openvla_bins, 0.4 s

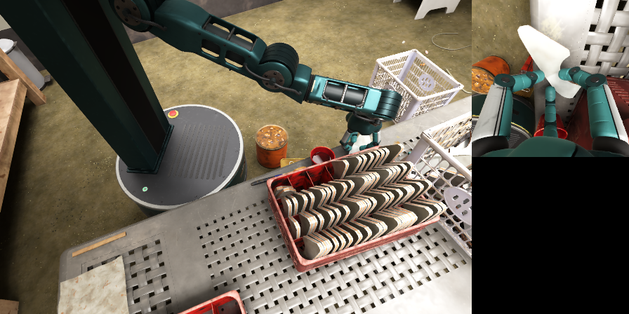R 386 -41 815, 14 59 79, -10 81 -58, 27, tips 0 -20 151, 21 12 152, -18 11 152. Camera 697, -10 -57 -81

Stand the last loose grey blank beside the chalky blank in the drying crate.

118 124 132 109 103 92 17 128 130 128 126 127 127 129 127 128
